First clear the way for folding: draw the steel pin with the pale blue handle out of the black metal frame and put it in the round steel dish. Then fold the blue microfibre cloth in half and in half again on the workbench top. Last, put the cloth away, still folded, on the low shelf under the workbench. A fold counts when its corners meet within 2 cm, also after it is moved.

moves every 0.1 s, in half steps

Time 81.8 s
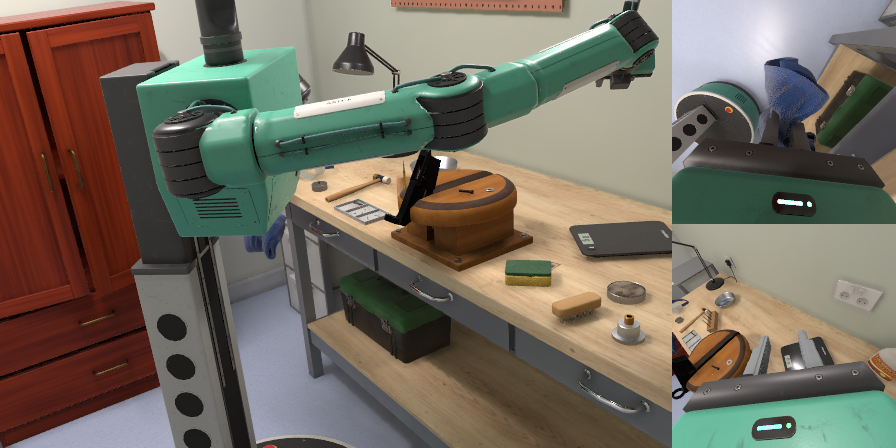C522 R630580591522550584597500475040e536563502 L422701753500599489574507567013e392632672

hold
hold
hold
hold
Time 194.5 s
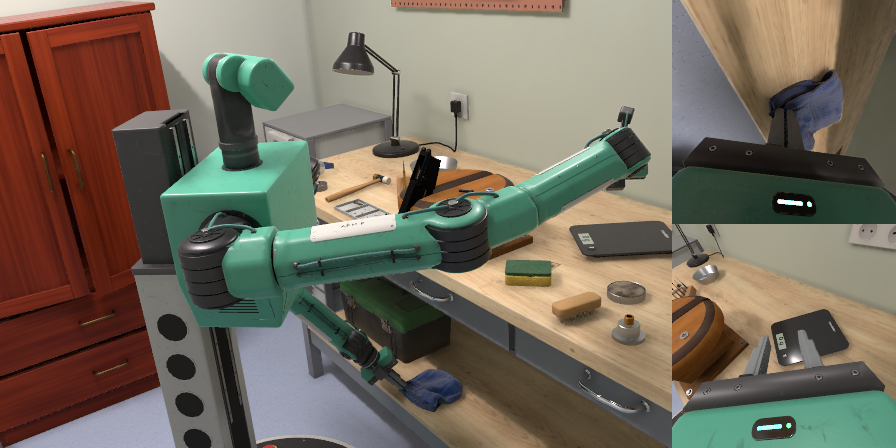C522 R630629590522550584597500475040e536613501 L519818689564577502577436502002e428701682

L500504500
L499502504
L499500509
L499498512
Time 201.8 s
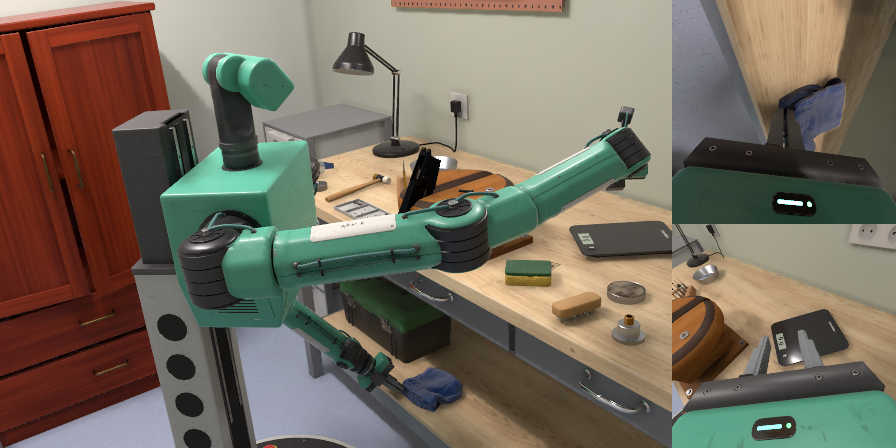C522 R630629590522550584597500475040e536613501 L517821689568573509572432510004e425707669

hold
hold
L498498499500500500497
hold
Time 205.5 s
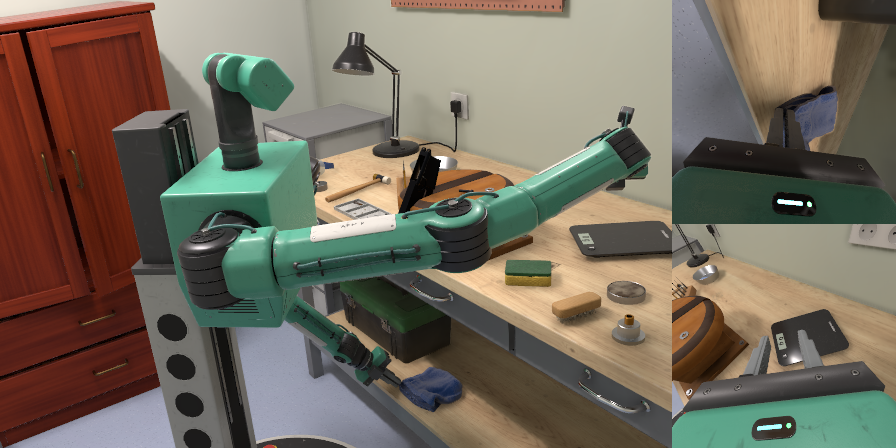C522 R630629591522550584597500475040e536613501 L515818694568573509572432510006e424705673

L498498499500500500508
L497500498
L494502498
L494502498
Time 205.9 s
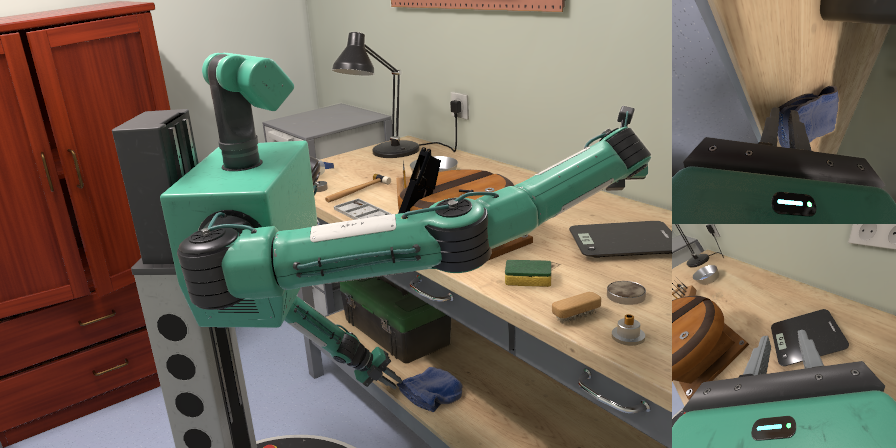C522 R630629591522550584597500475040e536613501 L515819694567573509573432510014e423705673

L494500498
L494498498
L492492497
L492488497
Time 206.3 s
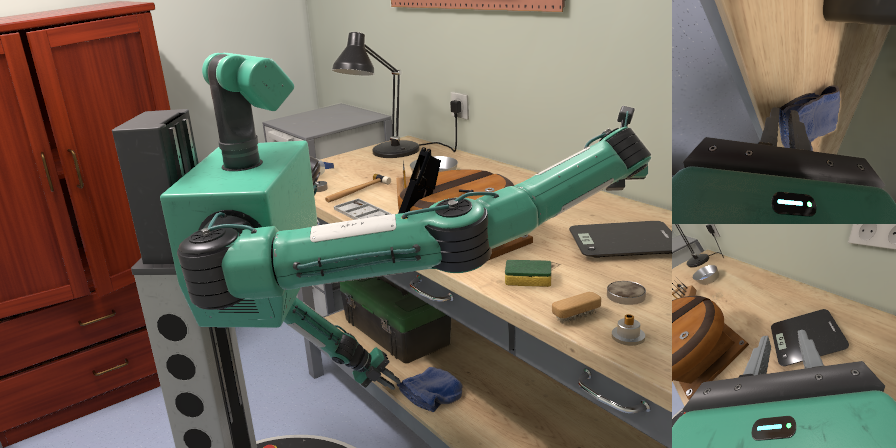C522 R630629591522550584597500475040e536613501 L513819693567573509572432510014e422704672

L492486497
L491484499
L493482495500500500510
L496480495
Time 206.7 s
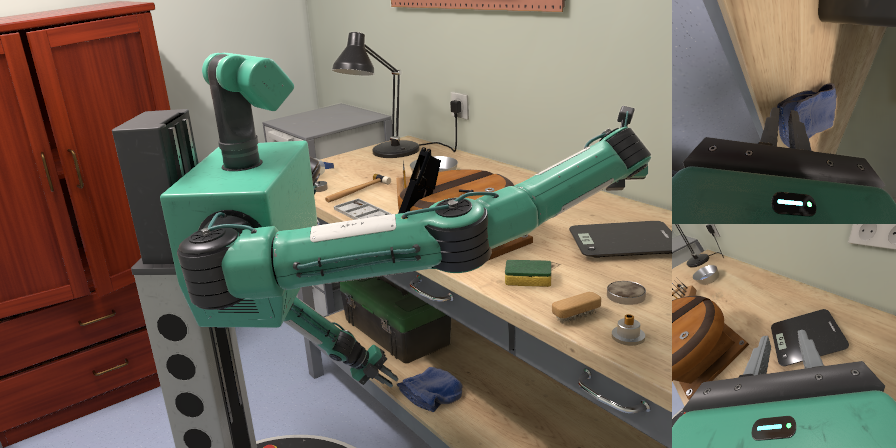C522 R630629590522550584597500475040e536613501 L512816693567573509573432510016e419702673

L501478496501500498522
L505476496
L506478495500500500507
L505482496
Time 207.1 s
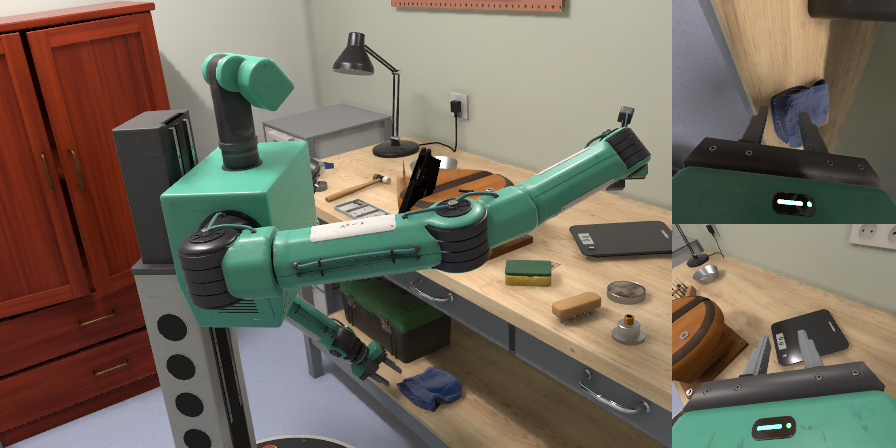C522 R630629590522550584597500475040e536613501 L513811692567573510572432510045e417700675

L504490498
hold
hold
hold
L503494499
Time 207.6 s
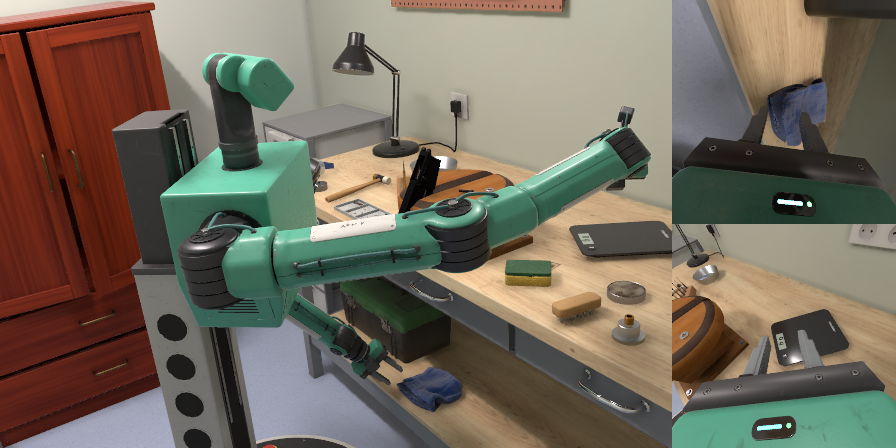C522 R630629591522550584597500475040e536613501 L513810692567573510573432510045e416699676

L507492500
L516490501
L522490500
L526490501
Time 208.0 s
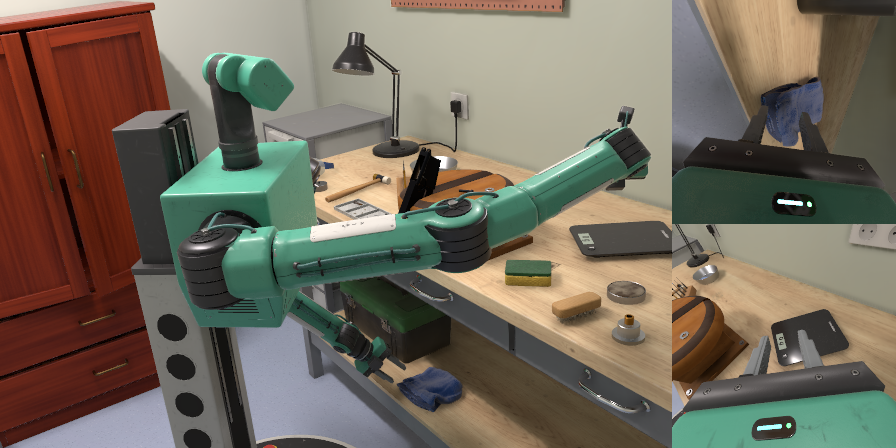C522 R630629591522550584597500475040e536613501 L516809692567573510573432510045e418699678

L526490501
L527492499
L524496500
L519498501
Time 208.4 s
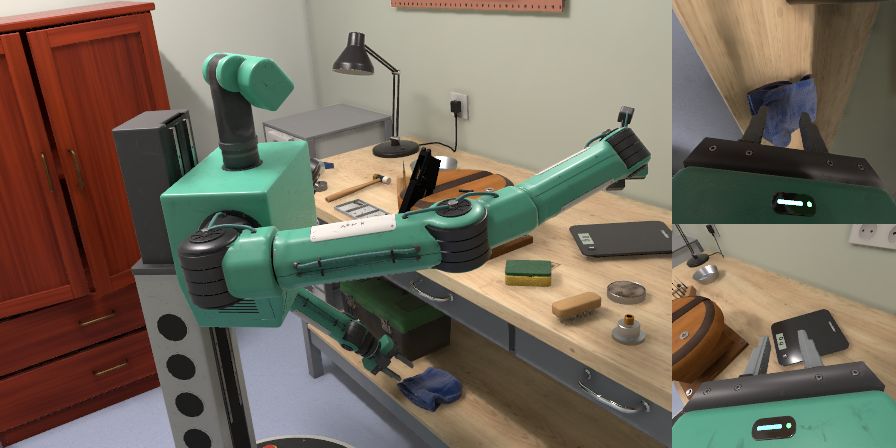C522 R630629591522550584597500475040e536613501 L522808692567573510573432510045e422700681

L513496499
L506496499
hold
hold
hold
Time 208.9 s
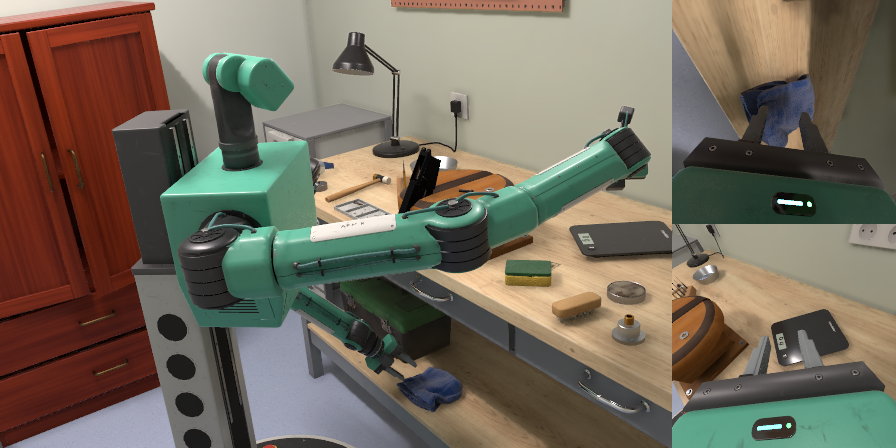C522 R630629590522550584597500475040e536613501 L524807692567573510573432510045e423700681

L502500501
L504502505
L509506508
L509510511
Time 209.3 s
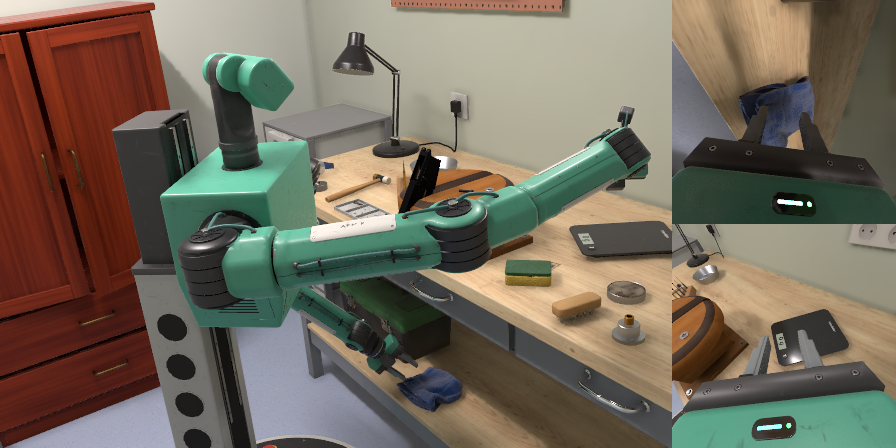C522 R630629590522550584597500475040e536613501 L525809693567573510573432510045e425700682

L506510509
L502512504
L499512502
L497510501
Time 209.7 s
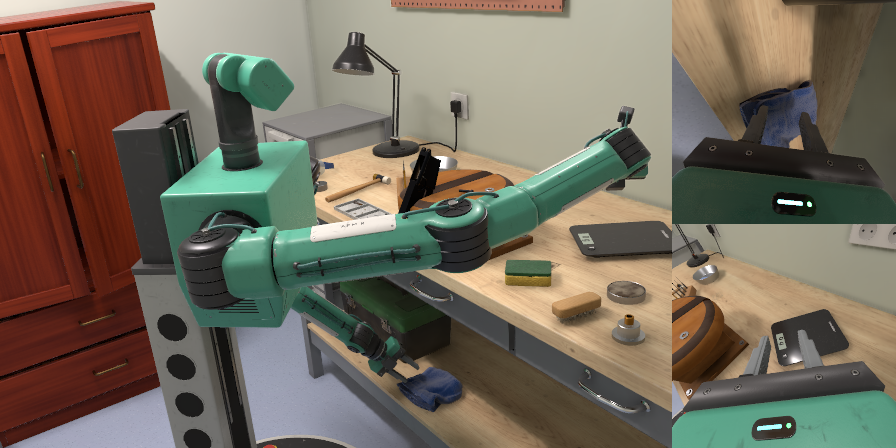C522 R630629591522550584597500475040e536613501 L526812695567573510573432510045e427702681

L496510499
L496510499
L494508501
L494506501
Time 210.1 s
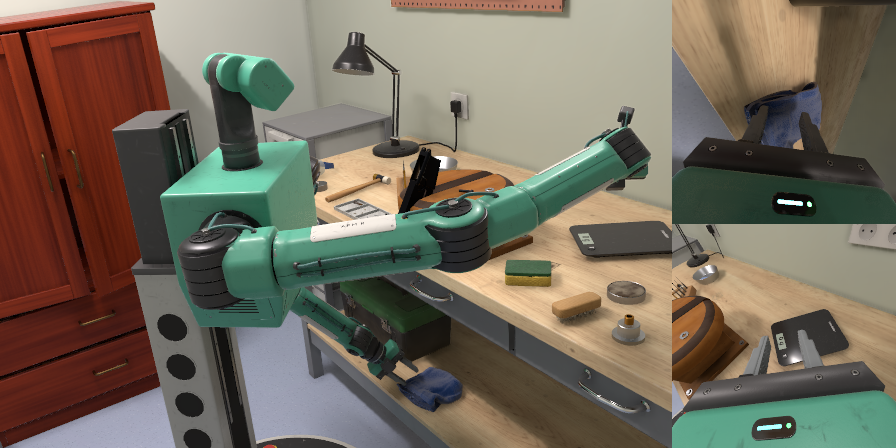C522 R630629590522550584597500475040e536613501 L525814695567573509572432510045e428703679

L496506499
L496506499
hold
L497502501
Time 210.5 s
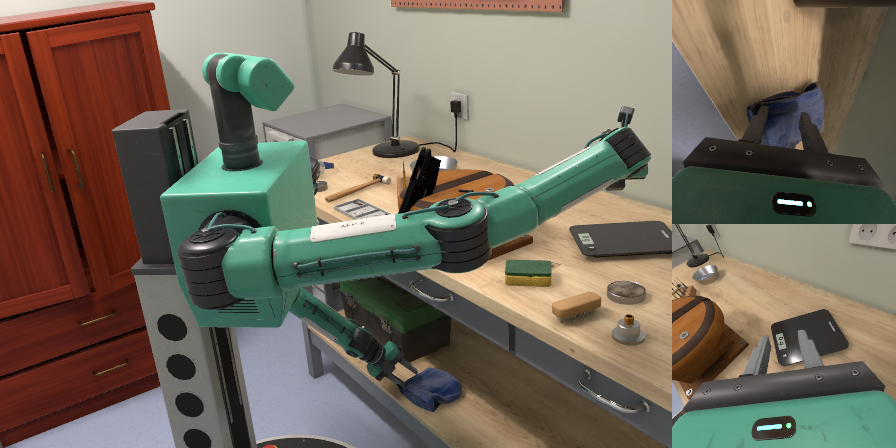C522 R630629590522550584597500475040e536613501 L525815695568573510572432510045e428704678

L497500501
L498496499
L498492499
L498488499
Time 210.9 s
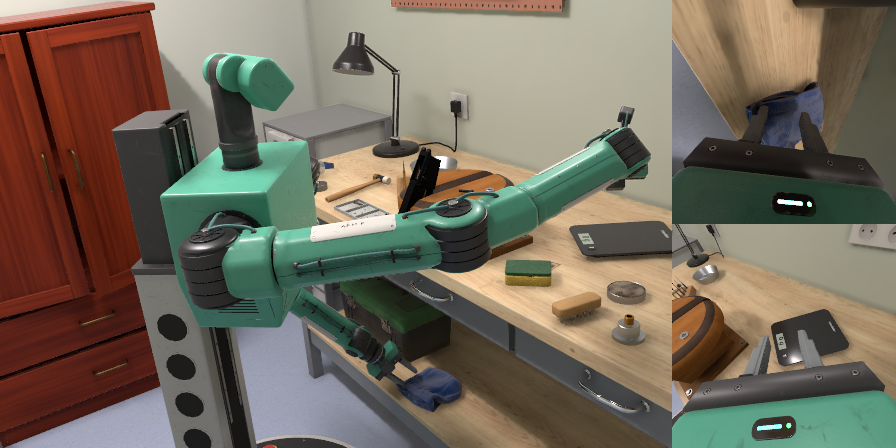C522 R630629591522550584597500475040e536613501 L524815695567573510572432510045e428704678

L497486501
L497482501
L496478499
L496478499
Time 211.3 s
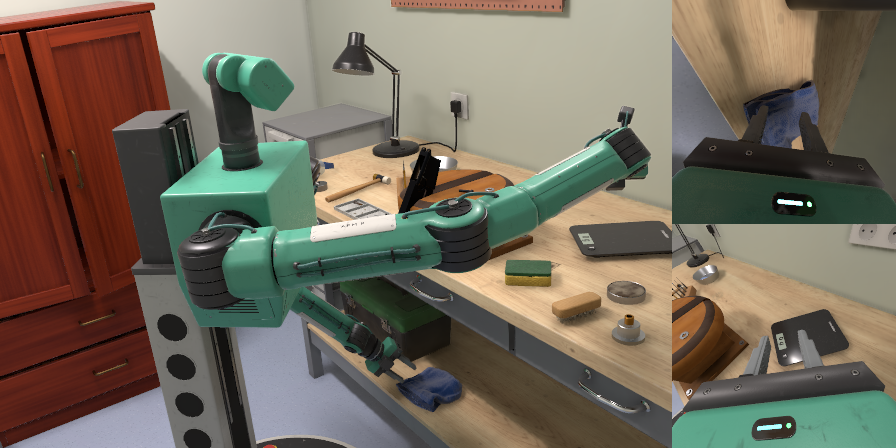C522 R630629591522550584597500475040e536613501 L524811695567573510573432510045e426702680

L498482499
L498488499
L498492499
hold
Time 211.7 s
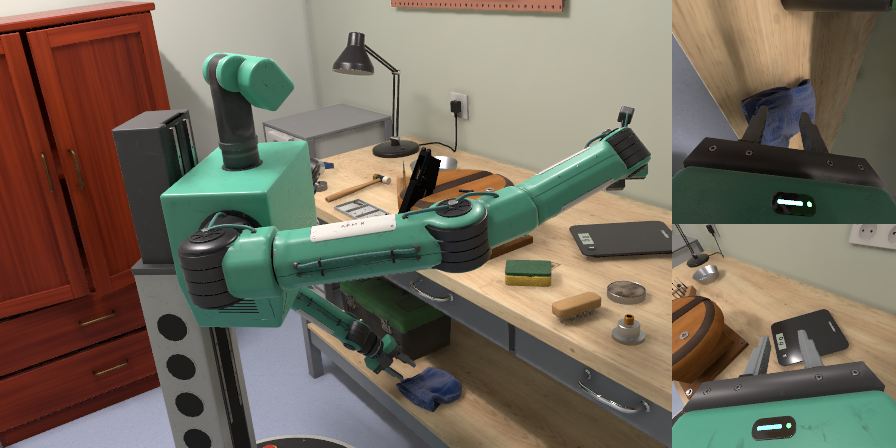C522 R630629590522550584597500475040e536613501 L523809695567573510573432510045e424700682

L500498500
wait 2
L494498498
L489498498
L481500496
